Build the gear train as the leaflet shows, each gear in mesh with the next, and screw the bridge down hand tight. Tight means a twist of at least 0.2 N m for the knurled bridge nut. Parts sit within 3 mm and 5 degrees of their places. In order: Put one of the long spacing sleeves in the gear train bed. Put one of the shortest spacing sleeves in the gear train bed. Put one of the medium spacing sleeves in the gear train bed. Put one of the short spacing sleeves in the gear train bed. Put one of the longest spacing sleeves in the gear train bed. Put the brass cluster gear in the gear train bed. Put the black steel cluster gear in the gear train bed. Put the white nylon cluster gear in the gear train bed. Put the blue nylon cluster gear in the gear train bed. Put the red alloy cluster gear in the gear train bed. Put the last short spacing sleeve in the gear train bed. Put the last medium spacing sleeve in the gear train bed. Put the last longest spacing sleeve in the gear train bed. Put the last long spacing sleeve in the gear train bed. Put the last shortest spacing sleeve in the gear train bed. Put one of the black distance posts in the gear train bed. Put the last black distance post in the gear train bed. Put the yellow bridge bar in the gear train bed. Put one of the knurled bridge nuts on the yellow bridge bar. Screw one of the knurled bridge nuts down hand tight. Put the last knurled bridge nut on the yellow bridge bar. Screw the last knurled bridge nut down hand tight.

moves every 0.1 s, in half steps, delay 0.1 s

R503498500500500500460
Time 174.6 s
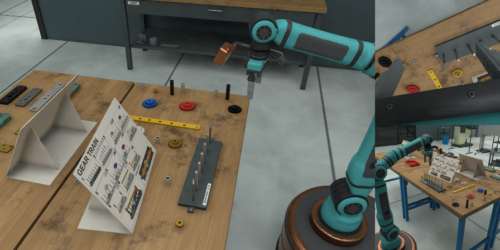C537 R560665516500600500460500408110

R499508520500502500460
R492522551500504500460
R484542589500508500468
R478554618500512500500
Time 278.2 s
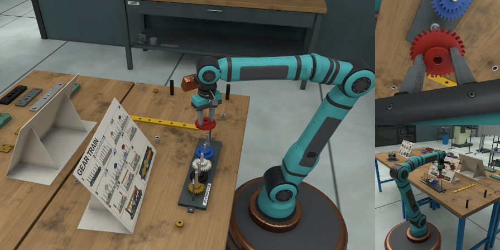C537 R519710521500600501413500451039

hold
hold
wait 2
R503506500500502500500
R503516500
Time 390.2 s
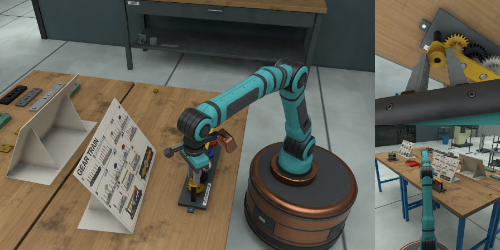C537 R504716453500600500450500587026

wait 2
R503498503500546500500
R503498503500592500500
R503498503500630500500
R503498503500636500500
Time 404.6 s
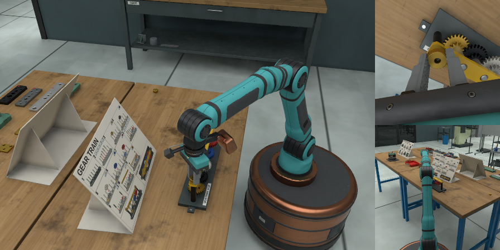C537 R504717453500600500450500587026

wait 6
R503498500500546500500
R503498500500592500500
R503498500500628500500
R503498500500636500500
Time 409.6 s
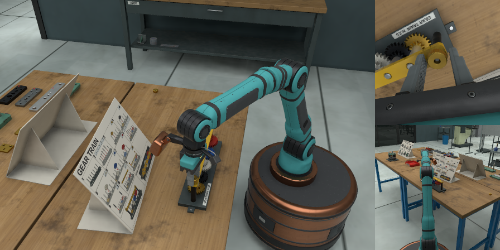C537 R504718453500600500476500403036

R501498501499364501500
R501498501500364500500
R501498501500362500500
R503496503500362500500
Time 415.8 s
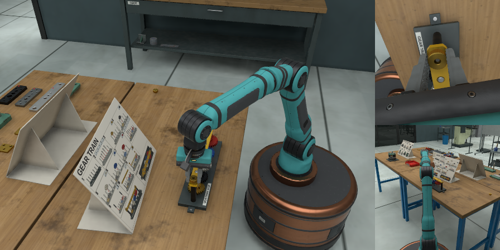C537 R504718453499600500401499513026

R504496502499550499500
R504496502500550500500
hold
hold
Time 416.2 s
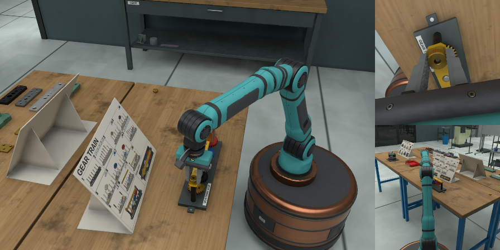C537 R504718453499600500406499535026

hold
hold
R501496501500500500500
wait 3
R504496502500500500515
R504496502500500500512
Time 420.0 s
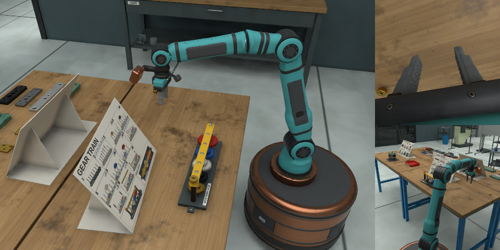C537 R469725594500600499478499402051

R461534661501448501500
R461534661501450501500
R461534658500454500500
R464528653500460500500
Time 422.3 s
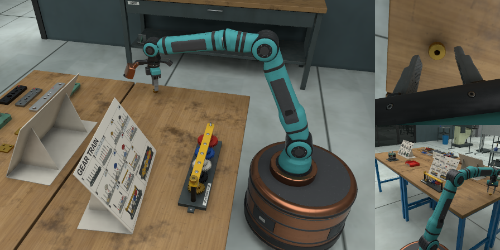C537 R455741646500600500528500404051

R501528499
R501518499
hold
hold
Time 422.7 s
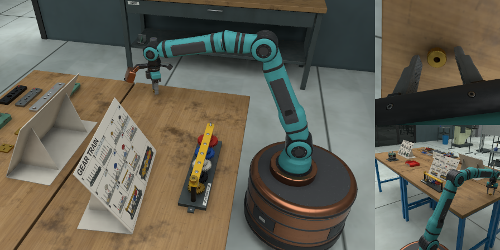C537 R455746646500600500529500404051

R503498500500500500466
hold
hold
hold
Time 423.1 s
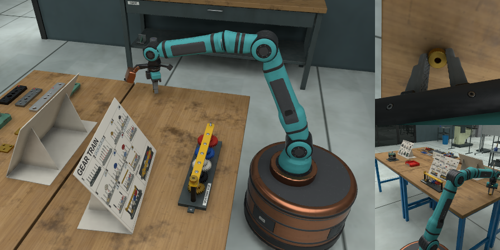C537 R455746646500600500529499404026

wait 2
R505466493500492500500
R512436481500480500500
R530410450500458500500
R553408419500438500500
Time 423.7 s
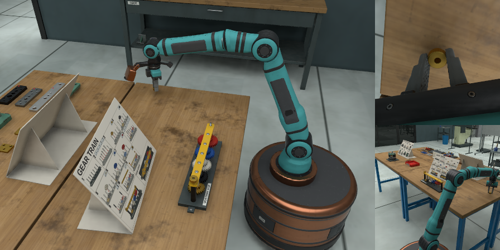C537 R457738643500600500538500408026

R570418390500420500500
R579432376500410500500
R580446374499406499500
R580456377499402499500
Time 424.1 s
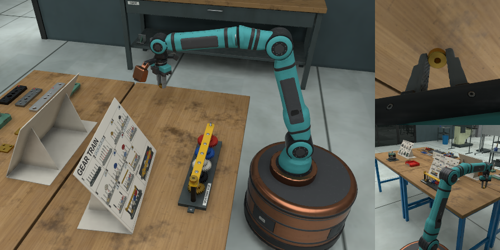C537 R469726624500600501578500438026

R577462380499400499500
R577466383499400499500
R575470384499400499500
R575474387499400499500
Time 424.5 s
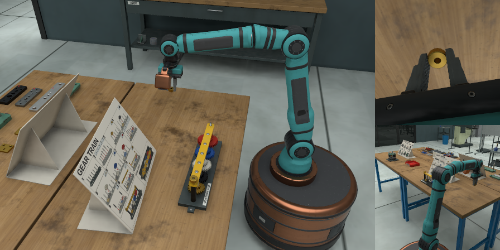C537 R482720604500600501600500492026

R575474387499400499500
R575476387499400499500
R575476387499400499500
R575478384499400499500
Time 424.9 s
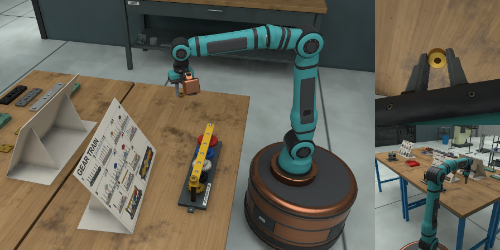C537 R495716584500600501587500550026

R578478381499400499500
R580476377499400499500
R584476373499400499500
R584476370499404499500
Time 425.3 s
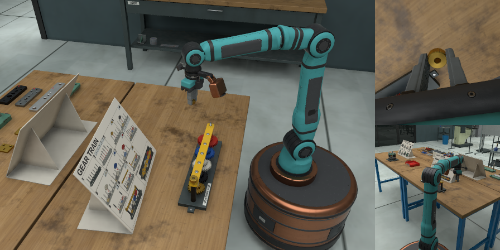C537 R508713564500600501544499590026

R584476373499412499500
R578476381499424499500
R566478401499442499500
R550482424499458499500
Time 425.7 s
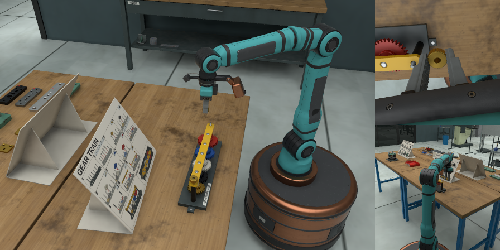C537 R521709543500600501498499600026

R530488453499476499500
hold
hold
hold
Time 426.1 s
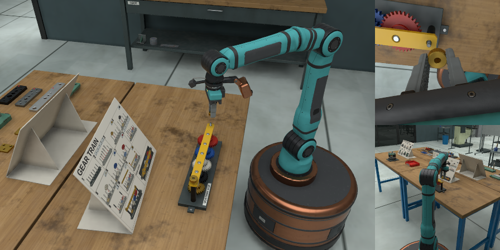C537 R525708537500600500487500599026

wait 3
R503498503
hold
hold
R503496503
hold
hold
R496504487
R493514474500498503500
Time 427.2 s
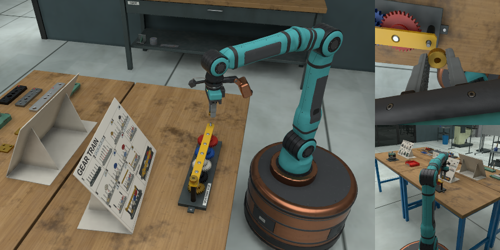C537 R524708537500600500487500599026

R493520474
R498522486
R501518499500500500500
R501516501
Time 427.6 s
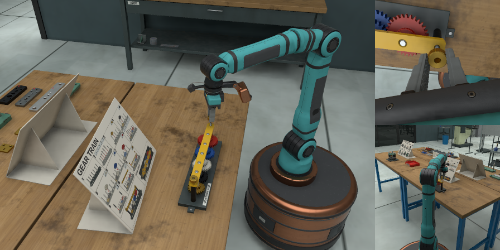C537 R523712534499600500487499599026

R501514501
R501512501
R503512503
R503512503
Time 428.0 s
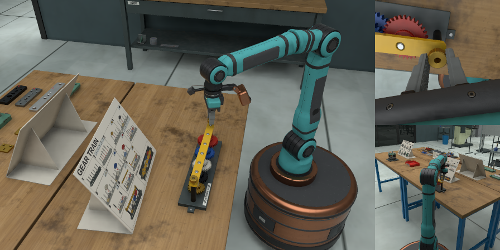C537 R523715534500600501487499599026

R503510500
hold
hold
hold
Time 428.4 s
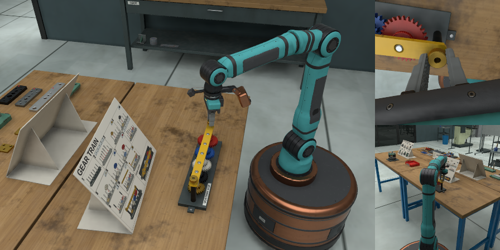C537 R523716534500600501487499599026

R503498503500546500500
R503498503500590500500
R503498503500628500500
R503498503500634500500
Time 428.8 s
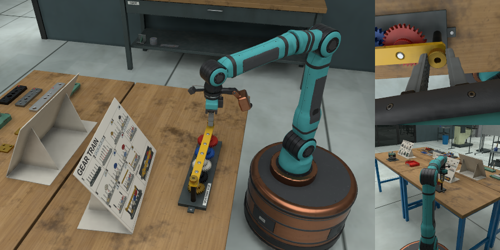C537 R523716534500600501528499596026

R503498503500636500500
R503498503500634500500
R503498503500636500500
R504498502500636500500
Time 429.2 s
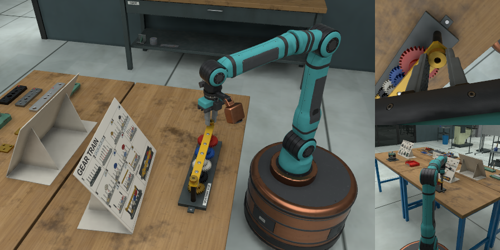C537 R523716534500600500589499546026

R504498502500636500500
R504498502500636500500
R504498502500636500500
R504498502500636500500
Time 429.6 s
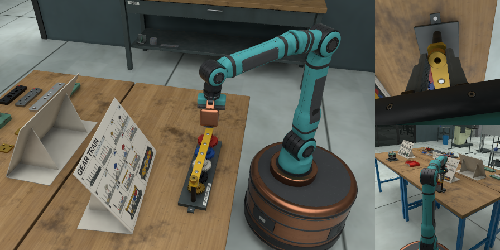C537 R523716534501600500594499467026

R503498503500634500500
R503498503500634500500
R501498501500636500500
R503498500500636500500
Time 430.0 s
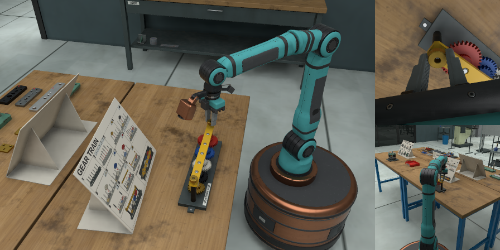C537 R523716534501600500542499409026

R503498500500636500500
R503498500500636500500
R501498501500636500500
R501498501500636500500
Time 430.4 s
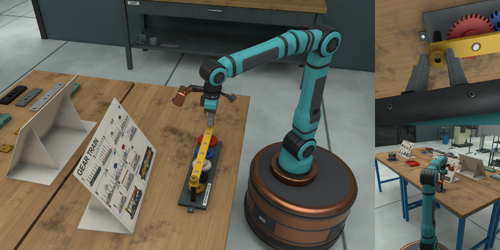C537 R523716534500600499462499407026

R501498501500634500500
R501498501500634500500
R501498501500636500500
R501498501500636500500
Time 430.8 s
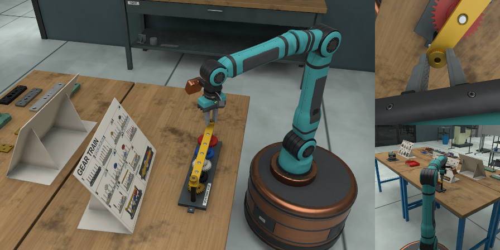C537 R523716534500600499407499463026

R501498501500636500500
R501498501500636500500
R501498501500636500500
R501498501500628500500
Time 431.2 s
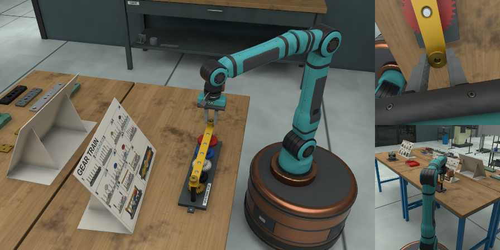C537 R523716534499600500409499542026

R503498503500590500500
R503498503500546500500
R503498503500514500500
hold
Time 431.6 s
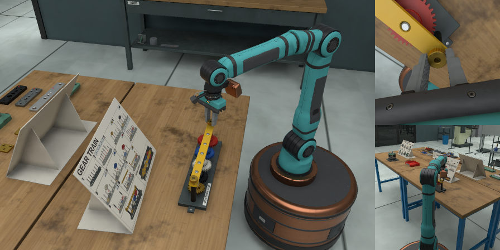C537 R523716534499600500433500574026

hold
R501498501500454500515
R501498501500408500510
R501498501500370500500
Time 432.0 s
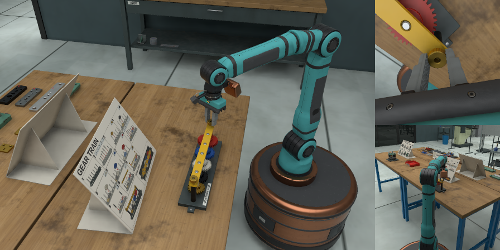C537 R523716534500600500419500558026

R501498501500362500500
R501498501500362500500
R504498502501362501500
R504498502500362503500
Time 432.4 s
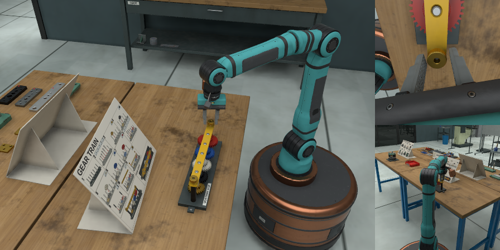C537 R523717534500600500402500480036

R504498502499362501500
R501498501499364501500
R501496501500364500500
R503496503499364501500
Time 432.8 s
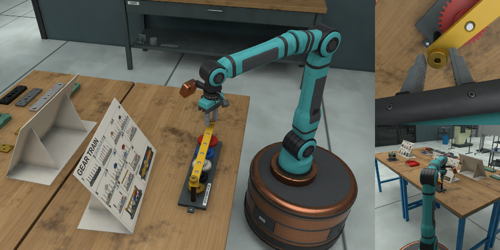C537 R523717534500600500447500415036

R504496502500362500500
R504498502499362501500
R503498500499362501500
R501498501499362501500
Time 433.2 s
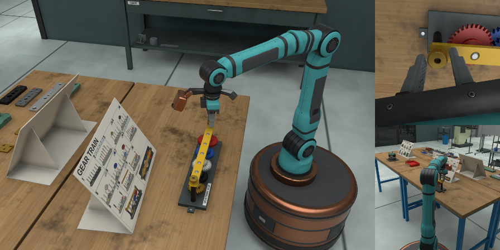C537 R523717534501600500527500404036

R503496503500362500500
R503496503500362500500
R503496503499364499500
R501498501499364499500
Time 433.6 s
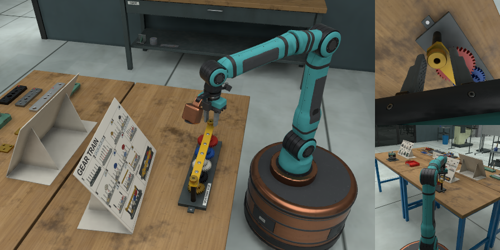C537 R523716534500600501589500454036

R501498501499364499500
R501498501500362500500
R501498501500362500500
R501498501500362500500
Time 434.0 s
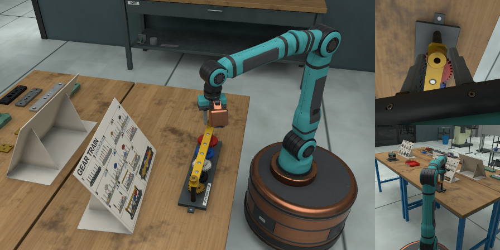C537 R523716534500600501594500534036

R501498501500362500500
R501496501500362500500
R503496503500362500500
R501496501501364499500
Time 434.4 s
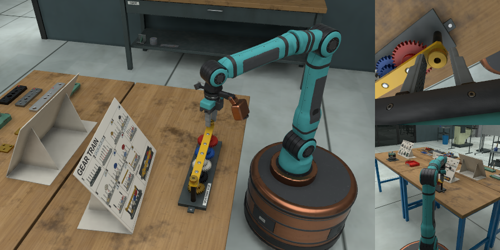C537 R523716534499600500539500592036

R501498501501370499500
R501498501501408499500
R501498501500452500500
hold
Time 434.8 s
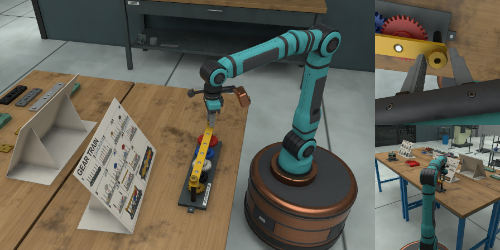C537 R523717534500600500479500598036

hold
hold
R504498502500502500480
hold
hold
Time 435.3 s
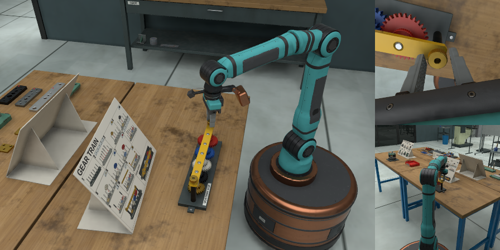C537 R523717534500600500479500598026

hold
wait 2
R503498503500544500500
R503498503500590500500
R503498503500628500500
